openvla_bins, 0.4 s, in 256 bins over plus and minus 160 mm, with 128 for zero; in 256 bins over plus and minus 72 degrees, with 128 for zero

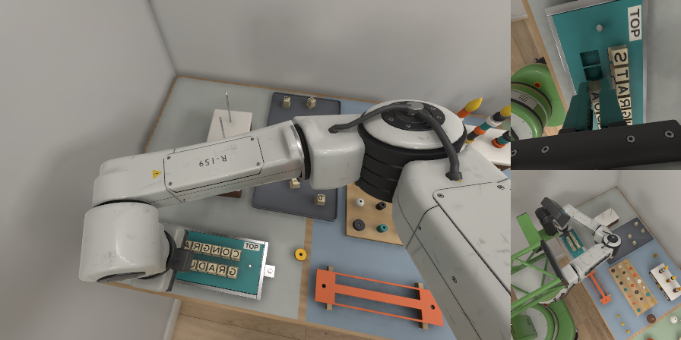R -150 180 471, 0 43 90, 18 -89 43, 15. Base. Head 11 64. Camera 1351, 0 -43 -90

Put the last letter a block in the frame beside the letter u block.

128 129 130 128 128 128 81 128 128 128 128 128
